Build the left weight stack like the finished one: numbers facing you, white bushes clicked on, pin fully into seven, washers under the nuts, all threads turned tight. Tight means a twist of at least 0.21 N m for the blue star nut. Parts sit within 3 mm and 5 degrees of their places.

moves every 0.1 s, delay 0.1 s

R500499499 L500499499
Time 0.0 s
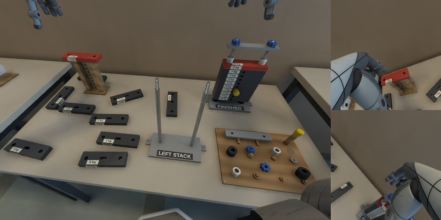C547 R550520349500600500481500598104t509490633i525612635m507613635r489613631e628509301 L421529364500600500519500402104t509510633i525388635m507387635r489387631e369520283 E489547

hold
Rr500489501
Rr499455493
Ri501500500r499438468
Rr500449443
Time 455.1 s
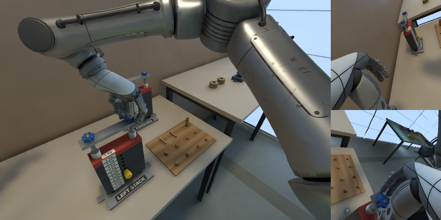C536 R474568334500600500597500478034t514526634i526576635m507576636r489544571e532503327 L376550325501600499476499403062t512488634i526410635m507410635r489457571e353519217 E489536

hold
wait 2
Rt500502500i500498500m500496499
R502499498500501500500t501504500i500496500m500494499
Ri500496500m500495500
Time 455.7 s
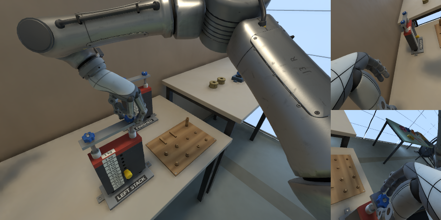C536 R474568334500600500597500477032t515527634i526575635m507574635r489544571e532503327 L376550325501600499476499403062t512488634i526410635m507410635r489457571e353519217 E489536

R501499499500501500500t501504500i500496500m500496500
R501499499500502500500t500499500i500496500m500496500
Ri500496500m500495500
R502500499500502500500i500496500m500495500
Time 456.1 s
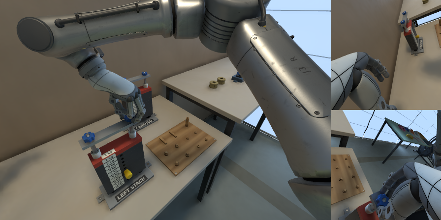C536 R474568333500600500597500475025t515528634i526569635m507568635r489544571e532503327 L376550325501600499476499403062t512488634i526410635m507410635r489457571e353519217 E489536

R502500499500503500500i500495500m500501500
R501499499500507500500i500495500
R501499499500514500500t500504499i499499499m500497499e498499499
R501500499500529501500t501511498i499497498m500493498r500500498
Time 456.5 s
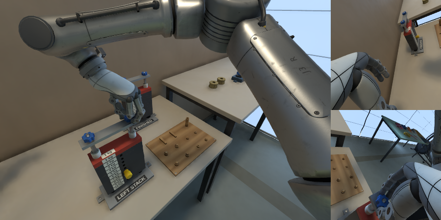C536 R474568333500600500595500468024t515527634i526566636m507568635r489544571e532503327 L376550325501600499476500403062t512488634i526410635m507410635r489457571e353519217 E489536

R501500499500543501500t501510498r500500497e506497500
R501499499500551500500t501510498i499495499m499494498r500500497
R501499499500553500500t501512498i499494499m499494498r500500497e518495502
R502499499500553501500t501514496i498493498m499493497r500500497e531504509
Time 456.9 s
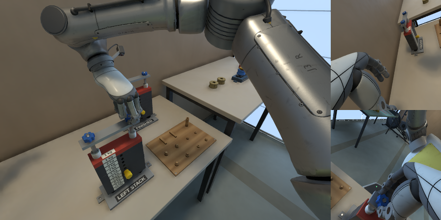C536 R474568333500600500566500425021t515529634i526566635m507566635r489544568e535502327 L376550325501600499476500403062t512488634i526410635m507410635r489457571e353519217 E489536

R502499499500553501500t501516496i498492498m500492497r500500497e544518518
R502500499499553501500t501518495i498491497m500491496r500501497e553530522
R502499500499553501500t501519495r500501497e557533519
R502499499500553501500t501519495r500501497e557528511
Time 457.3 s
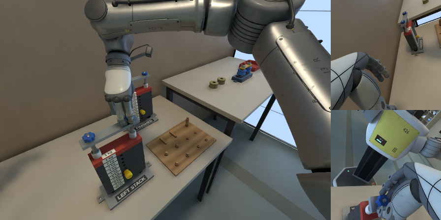C536 R474568333501600501486501401020t515529634i525566635m507565635r489544564e558510334 L376550325501600499476500403062t512488634i526410635m507410635r489457571e353519217 E489536

R502499499500553501500t501519495
R503499499500554501500t501519494r500501498
R503499499500554501500t500519494i499491497
R503499498501553501500t500518495r500501499e527455468
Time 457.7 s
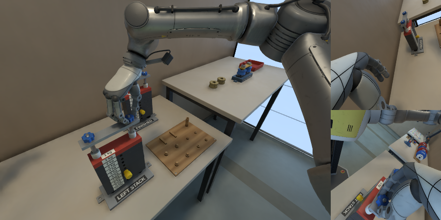C536 R473568333501600500428501431020t515530634i525566635m507566635r489545561e573509332 L376550325501600499476499403062t512488634i526410635m507410635r489457571e353519217 E489536

R502499498501551501500t500518495e510440458
R502500497501544501500t500518495
R502500497501536501500t500518495e475435447
R501500496501532500500t500518495e449428432
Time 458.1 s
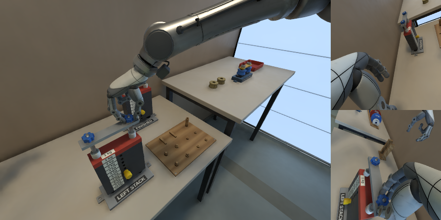C536 R473568334501600499400501502020t515530634i526566635m507566635r489546560e575481311 L376550325501600499476499403062t512488634i526410635m507410635r489457571e353519217 E489536

R501501495501534499500t500518494e416427410
R502500496501537499500t500519494i498492497e394441397
R503499497502536500500t502519495e398468405
R503499497502524500500t501519495
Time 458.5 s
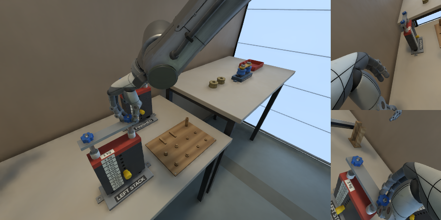C536 R473568333500600498410501543020t515530634i526566635m507566635r489546560e549460284 L376550325500600499476499403062t512488634i526410635m507410635r489457571e353519217 E489536

R503499497502510499500t501519495
Rt501518495m500490496
Rt501518495i499490497
Rt501513497i499492498m500492497
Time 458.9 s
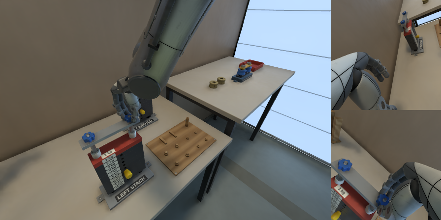C536 R474568334500600500421500562020t515531634i526567635m507566635r489546560e533457269 L377550326501600499476499403062t512488634i526410635m507410635r489457571e353519217 E489536

R501499497500498499500t500504499i499497499m500497499
R501500497500496500500t500499500i499500500m499500500
R502500497500491500500i500501500
R501500496500485499500i500501500m500501500
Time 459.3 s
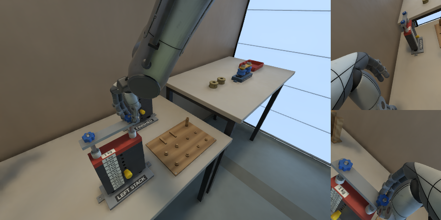C536 R474568334500600500420500560022t515529634i526567635m507567636r489546560e534457270 L376550325501600499476499403062t512488634i526410635m507410635r489457571e353519217 E489536

R501501496500475499500t500499500i500501500
R501501497499467500500t500497500i500503500m501502500
R502500500499463501500t499494500i500507500m501507499r500499503e597566602
R505499503500462501500i500509500m501507498r500498506
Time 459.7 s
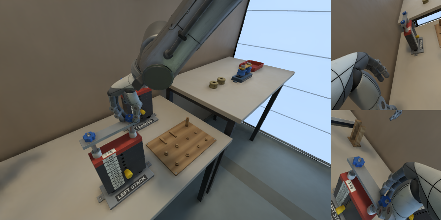C536 R473568333502600500405502532026t515527634i525568635m506570636r489546560e557464292 L376550326501600500476500403062t512488634i526410635m507410635r489457571e353519218 E489536

R504499501500460501500t500498500i500508500m500505499r500497507e548582573
R502499499500457501500t500501500i500505500m500501500r500499506e521574557
R500499497499452500500t500502500i500501500r500500505
R501499497499447500500t500502500i500498500e481558540
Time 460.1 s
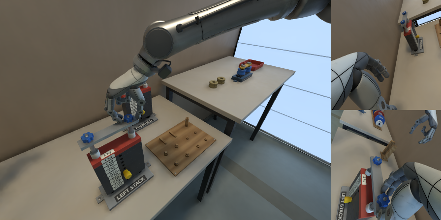C536 R473568333501600501403501476038t514524634i525578635m507577635r489543568e579494321 L376550325500600499476499403062t512488634i526410635m507410635r489457571e352519217 E489536

R502499498498445500500r500500502
R501499498499445500500e457537524
R501500498499446500500e450527517
R501500497499445500500
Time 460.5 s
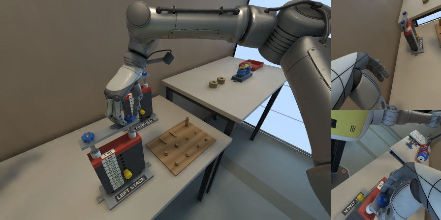C536 R474568333500600501445501416035t514525634i525576635m507576635r489544571e569513335 L376550325500600499476499403062t512488634i526410635m507410635r489457571e353519217 E489536

R501499497500445499500e446515506
R501500498500445499500e447506500
R500499499500446499500e451502496
R500500498500446499500e457492491
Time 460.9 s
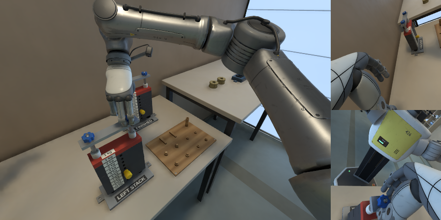C536 R474568333499600500528500404035t514525634i525576635m507576635r489544571e545520337 L376550325500600499476499403062t512488634i526410635m507410635r489457571e353519217 E489536

R500499498501445499500e461472482
R501498498501445499500e467458475
R501498498501446499500e475461475
R501498498501456499500e485475483
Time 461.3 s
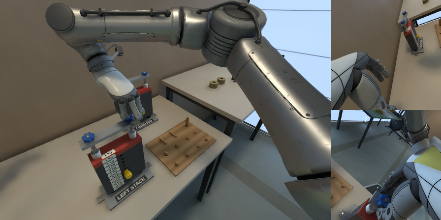C536 R474568333499600499582501443035t514525634i525576635m507576635r489544571e535510332 L376550325501600499476499403062t512488634i526410635m507410635r489457571e353519217 E489536

R501499498501475499500
R501500499500491500500
hold
hold
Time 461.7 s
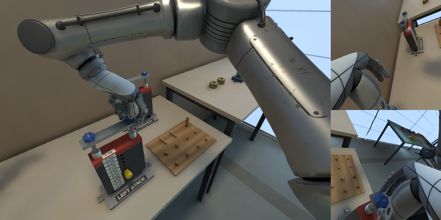C536 R474568334500600499598500480035t514525634i525576635m507576635r489544571e532504328 L377550325501600499476499403062t512488634i526410635m507410635r489457571e353519217 E489536

R501499498501501500500t500502500i500498500m500498500
Rt501504500i500496500m500496500
R502499499500501500500m500496500
R502499499500502500500t501504500i500496500m500496500
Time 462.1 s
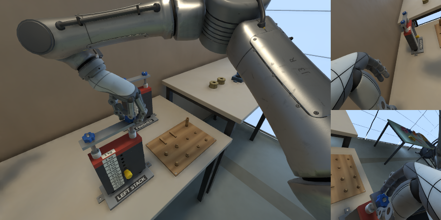C536 R474568333500600500598500480029t515528634i525573635m507573635r489544571e532504328 L376550325501600499476500403062t512488634i526410635m507410635r489457571e353519217 E489536

Rt500499500i500496500m500496500
R501499499500501500500i500496500m500496500
R501499499500502500500i500496500m500496500
R502499499500503500500i500496500m500496500
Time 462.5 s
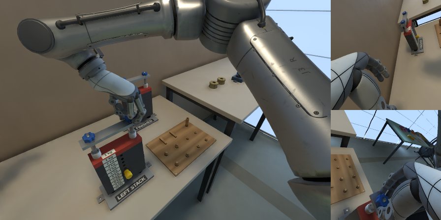C536 R474568333500600500597500478025t515528634i525569635m507569635r489544571e532504328 L376550325501600499476499403062t512488634i526410635m507410635r489457571e353519217 E489536

R502499499500507500500i500501500m500495500e497499498
R501500499500514500500t501507499i499498499m499498499
R501500499500529500500t502520494i499492497m499493496r500500497
R501500499500542501500t503531489i498485495m499487493e505498501
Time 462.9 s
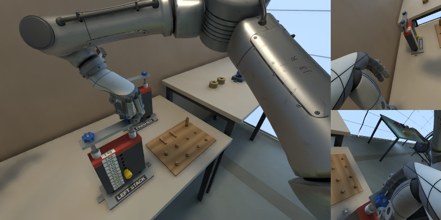C536 R474568333500600500594500467023t515527634i525568635m507566636r489544571e532503327 L376550325501600499476499403062t512488634i526410635m507410635r489457571e353519217 E489536

R502499500500549500500t503529490r500500497
R503499499500551500500t503531489i497484495m499487494r500500497e517494501
R503499499500552501500t503531489r500500497e527499506
R503499499500552501500t503531488r500500497e540514515
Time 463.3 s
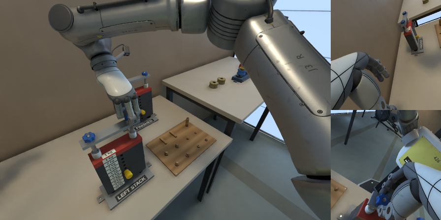C536 R474568333500600500555500416019t515530634i526566635m506564634r489544567e537501327 L377550325501600499476500403062t512488634i526410635m507410635r489457571e353519217 E489536

R503499499499552501500t503531488r500501497e550527521
R503499500499551501500t503532488m501489495r500501497e554533520
R503499499500552500500t502531488i498485494r500501497e555533516
R503499498500552500500t502531488e553518505
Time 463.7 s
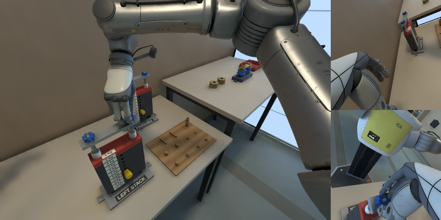C536 R474568333500600501484501401019t515530634i525566635m506564634r489545563e556508333 L377550325501600499476500403062t512488634i526410635m507410635r489457571e353519217 E489536

R504499498500552501500t502531488r500501498
R504499498500552501500t502531488e541475481
R504499497500551501500t502531488r500501499e531460472
R503499497500550501500t502531488m499487494e518449464
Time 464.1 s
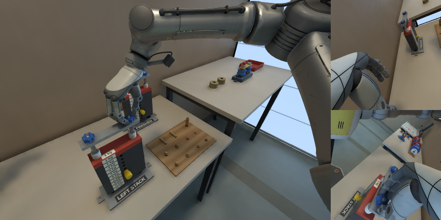C536 R473568333501600501421501438019t515531634i527566635m507565634r489546560e575508331 L376550325501600499476499403062t512488634i526410635m507410635r489457571e353519216 E489536

R503499497500548501500t502531488
R502500496501544500500t502531488e482431447
R502499496501533500500t502530488e472438449
R502498496501517500500t502531488i496485494e480465469
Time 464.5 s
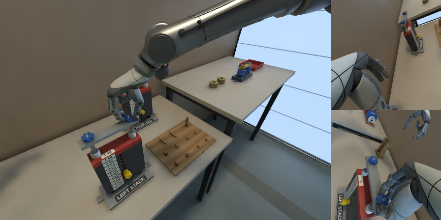C536 R473568334501600500400501502019t515531634i527566635m507565634r489546560e576484314 L376550325501600499476499403062t512488634i526410635m507410635r489457571e353519217 E489536

Rt502531488e491488489
Rt502530488i497486495m499485493
Rt502530488
R502499498500500500500t502530488
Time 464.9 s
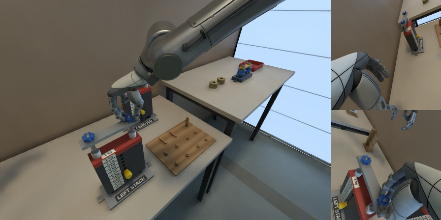C536 R473568333500600500401500516019t515531634i526565635m507566635r489546560e572475306 L376550325501600499476499403062t512488634i526410635m507410635r489457571e353519217 E489536

R502499498500503500500t502530489
R501500497500515500500t502530489e460466461
R500501496500528499500t501530489
R501500497500535499500t501530488e390452400
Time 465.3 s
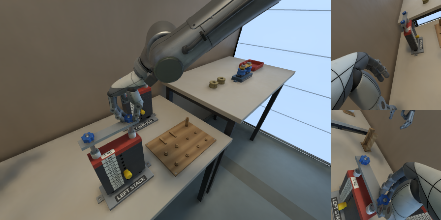C536 R473568333500600500403500523019t515531634i526565635m506567635r489546560e566470300 L376550325500600499476499403062t512488634i526410635m507410635r489457571e352519217 E489536

R502499499501535499500t501530488i497488495
R504499502502524500500t501529489m500482492
Rt501529488i498492496
Rt501531488i498490496m499478490
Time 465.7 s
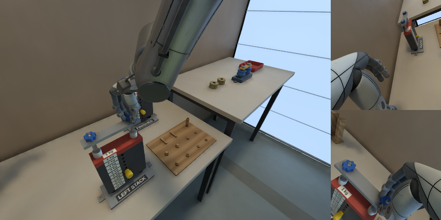C536 R474568334500600500421500562016t516532633i525561633m507569635r489546560e532457268 L376551326501600499476500403062t512488634i526410635m507410635r489457571e354519219 E489536

Rt501531488i498489496
Rt501524492i498491497m498483493
Rt500508498i499497499m499494498
Rt500499500i500501500m499500500
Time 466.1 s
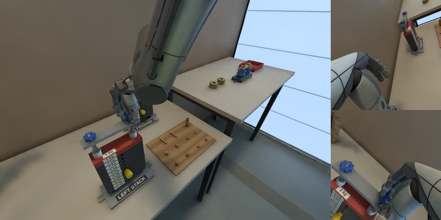C536 R473568333500600500422500563017t516532633i526562634m508569636r489546560e530458266 L377550326501600499476500403062t512488634i526410635m507410635r489457571e353519219 E489536

hold
Ri499500499m500500499
Rt500500499i499499499m500500499
R502500500t500498500i499500499m500503500
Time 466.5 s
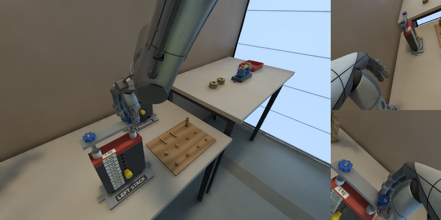C536 R474568334500600500423500563022t515530634i527566635m508571636r489546560e530457266 L377550326501600499476499403062t512488634i526410635m507410635r489457571e353519218 E489536

Rt499494500i499507500m500507500r500499503
Rt499491500i499512500m500508500r500498506
Rt499495500i499513500m499505499r500497507
Rt500498501i500506501m499501500r500499506
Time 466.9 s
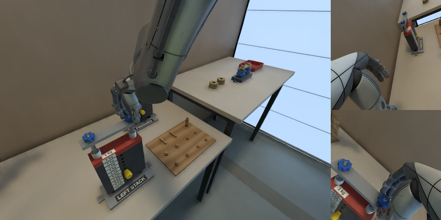C536 R474568334500600500423500563035t514524633i526573634m508577636r489545563e530457266 L376550326501600499476499403062t512488634i526410635m507410635r489457571e353519218 E489536

Ri500501501r500500505
hold
Ri500499500r500500502
R502498499
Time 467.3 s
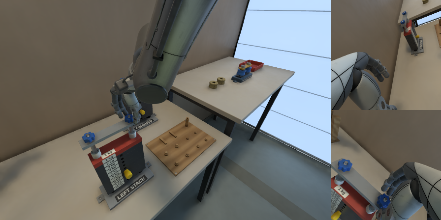C536 R474568334500600500423500563041t514522634i525579635m507579635r489544570e529457266 L376550326501600499476500403062t512488634i526410635m507410635r489457571e353519218 E489536

R502491499
R502483499
R504477500
R509474501500501500500
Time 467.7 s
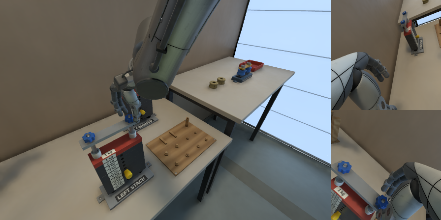C536 R474565334501600500423500563040t514522634i525579635m507578635r489544571e534456266 L376551326501600499476499403062t512488634i526410635m507410635r489457571e353519218 E489536

R522473505500503500500
R536473509500504500500
R547479512499505500500
R553485514500505500500
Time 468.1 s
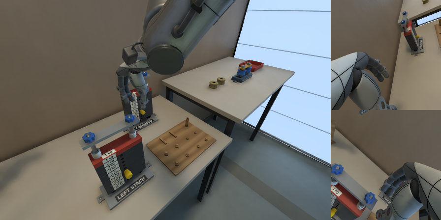C536 R482554336500600500425500566040t514522634i525579635m507578635r489544571e555454269 L376551326501600499476500403062t512488634i526410635m507410635r489457571e353519218 E489536

R555491515500506500500
R555495514500506499500e560515508
R556497514500507499500e570525514
R558499515500507500500e574532514
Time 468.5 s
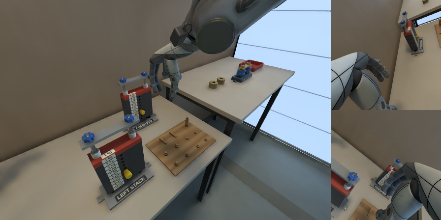C536 R503550342500600500430500572040t514522634i525579635m507578635r489544571e579458271 L376550326501600499476500403062t512488634i526410635m507410635r489457571e353519218 E489536

R557500515500506500500e569538512
R555501515500506499500e566544511
R552501514500505499500e560549509
R547501512500504499500e552549507
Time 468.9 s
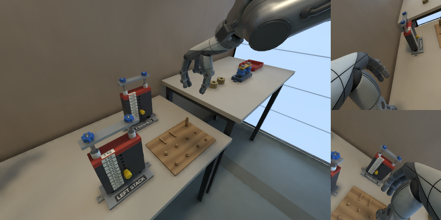C536 R526550349500600500437500578040t514522634i525579635m507578635r489544571e609473276 L376550326501600499476500403062t512488634i526410635m507410635r489457571e352519217 E489536

R537502509e537540505
R526501506500502499500e523527503
R513500503
R504499500500500500500
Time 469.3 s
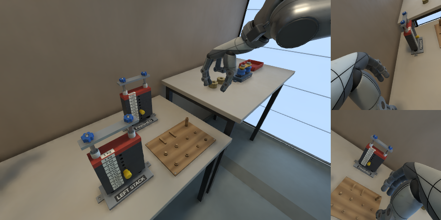C536 R542550353500600500441500581040t514522634i525579635m507578635r489544571e626491277 L376550326500600499476499403062t512488634i526410635m507410635r489457571e352519217 E489536

hold
hold
hold
hold
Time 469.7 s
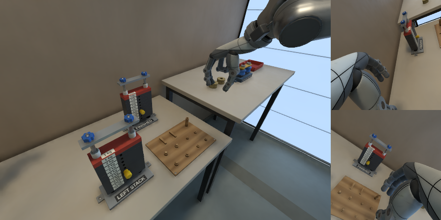C536 R543550353500600500441500581040t514522634i525579635m507578635r489544571e627492277 L376550326501600499476499403062t512488634i526410635m507410635r489457571e352519217 E489536

hold
R500500500
hold
hold
hold
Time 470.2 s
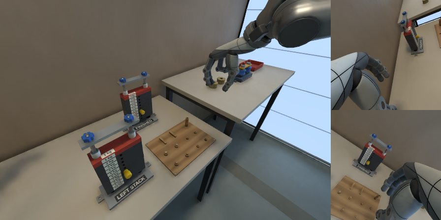C536 R543550354500600500441500581040t514522634i525579635m507578635r489544571e627492277 L376550326500600499476499403062t512488634i526410635m507410635r489457571e352519217 E489536

R494500497500497500500t500503500i500498500m500498500e498501506
R487501495500493500500t500505499m500498499e497502511
R480503493500488500500t501514497i500494499m500493498r500500498e495502515
R476503492500485500500t500502500i500499500m500499500r500499500e493501517
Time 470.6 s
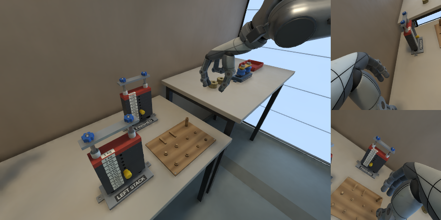C536 R539551353501600500436501577034t515526634i525577635m507576635r489544571e626492279 L376550326500600499476500403062t512488634i526410635m507410635r489457571e352520218 E489536

R474503491500482500500t499496501r500500501e492504520
R475503492500481501500r500500501e491503519
R477503492500480501500
R479502492500480501500t500499500
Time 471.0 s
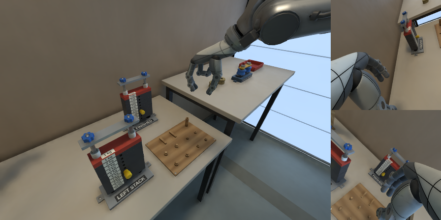C536 R527553349501600500416501555035t514525634i525576635m507576635r489543571e622493288 L376550326500600499476499403062t512488634i526410635m507410635r489457571e352519217 E489536

R479502493500480501500
R480503493500481501500
R481503493500481500500
R482502494500481500500
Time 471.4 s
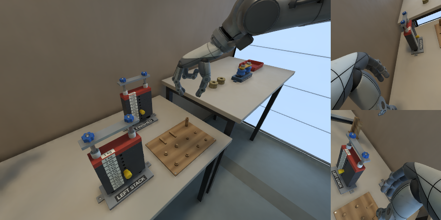C536 R519554347501600501404501529035t514525634i525576635m507576635r489543571e617493295 L376550325500600499476499403062t512488634i526410635m507410635r489457571e353519217 E489536

R482502494499481501500e484501520
R482502494499480501500
R482502493500480500500
R482502494500481500500
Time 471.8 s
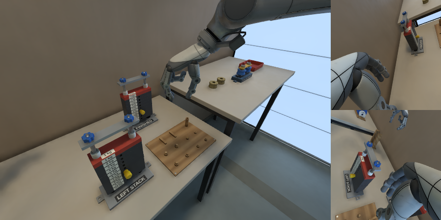C536 R512555345500600500400500504035t514525634i525576635m507576635r489543571e612493301 L376550325500600499476499403062t512488634i526410635m507410635r489457571e353519217 E489536

R483502494500481501500
R483503494500480501500
R483503493500480500500e478506522
R482503493499481500500e475505521
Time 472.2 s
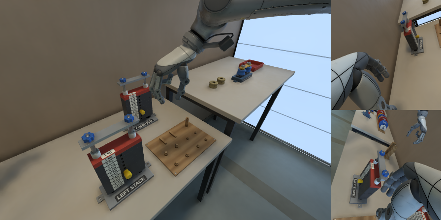C536 R503557342500600501404500472035t514525634i525576635m507576635r489543571e603497312 L376550325500600499476499403062t512488634i526410635m507410635r489457571e353519217 E489536

R482502493499481500500
R482503494500481500500
R481502494500481500500e475516525
R481503493500481500500e474519525
